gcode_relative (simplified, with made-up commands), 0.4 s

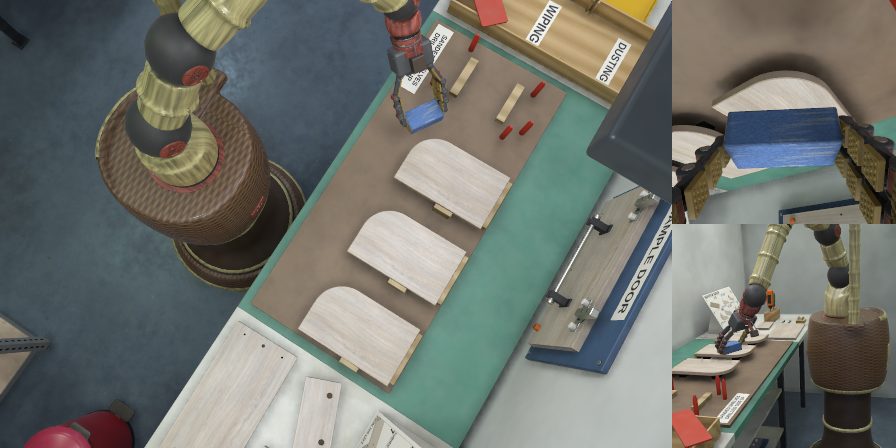R 462 388 173, 52 -37 -77, 58 82 0, 89. Base. Camera 534 -159 1417, -9 16 -98, 87 49 0

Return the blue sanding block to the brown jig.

G91 G1 X-23.5 Y8.7 Z-27.7 A-0.1 B0.1 C11.3 S75.5
